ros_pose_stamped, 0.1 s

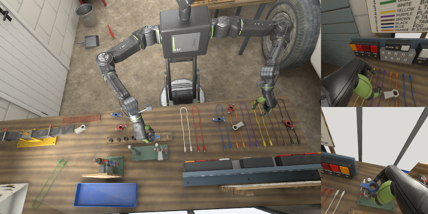R 635 -222 277, 8 44 -90, 99 -17 0, 14, tips 15 26 124, 15 67 125, 7 45 63, -10 43 56, -22 42 51. L 510 376 215, 27 -38 -89, -81 -59 0, 24, tips 15 -20 124, 15 -74 125, 7 -43 74, -10 -41 65, -21 -40 59. Base. Camera 866 -91 1167, -41 -8 -91, 3 99 -11
right_pose: {position: {x: 0.6352, y: -0.2220, z: 0.2772}, orientation: {x: -0.743, y: -0.629, z: -0.175, w: 0.146}}
right_gripper: {position: 0.0142}
right_thumb: {thumb_x: 0.0149, thumb_y: 0.0264, thumb_z: 0.1242}
right_index: {index_x: 0.0148, index_y: 0.0666, index_z: 0.1249}
right_middle: {middle_x: 0.0065, middle_y: 0.0446, middle_z: 0.0629}
right_ring: {ring_x: -0.0100, ring_y: 0.0432, ring_z: 0.0558}
right_little: {little_x: -0.0218, little_y: 0.0418, little_z: 0.0511}
left_pose: {position: {x: 0.5102, y: 0.3756, z: 0.2147}, orientation: {x: 0.865, y: -0.442, z: 0.212, w: 0.109}}
left_gripper: {position: 0.0240}
left_thumb: {thumb_x: 0.0146, thumb_y: -0.0197, thumb_z: 0.1240}
left_index: {index_x: 0.0150, index_y: -0.0740, index_z: 0.1248}
left_middle: {middle_x: 0.0065, middle_y: -0.0434, middle_z: 0.0740}
left_ring: {ring_x: -0.0096, ring_y: -0.0406, ring_z: 0.0655}
left_little: {little_x: -0.0210, little_y: -0.0395, little_z: 0.0592}
base: {forward: 0.0000, left: 0.0000, turn_left: 0.000}

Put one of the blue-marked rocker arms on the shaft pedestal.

right_pose: {position: {x: 0.6527, y: -0.2139, z: 0.2767}, orientation: {x: -0.732, y: -0.642, z: -0.172, w: 0.150}}
right_gripper: {position: 0.0000}
right_thumb: {thumb_x: 0.0161, thumb_y: 0.0431, thumb_z: 0.1190}
right_index: {index_x: 0.0172, index_y: 0.0508, index_z: 0.1201}
right_middle: {middle_x: 0.0065, middle_y: 0.0446, middle_z: 0.0628}
right_ring: {ring_x: -0.0101, ring_y: 0.0435, ring_z: 0.0556}
right_little: {little_x: -0.0211, little_y: 0.0410, little_z: 0.0510}
left_gripper: {position: 0.0246}
left_thumb: {thumb_x: 0.0147, thumb_y: -0.0193, thumb_z: 0.1241}
left_middle: {middle_x: 0.0066, middle_y: -0.0438, middle_z: 0.0735}
left_ring: {ring_x: -0.0096, ring_y: -0.0406, ring_z: 0.0652}
left_little: {little_x: -0.0208, little_y: -0.0395, little_z: 0.0592}
base: {forward: -0.0001, left: 0.0000, turn_left: 0.000}
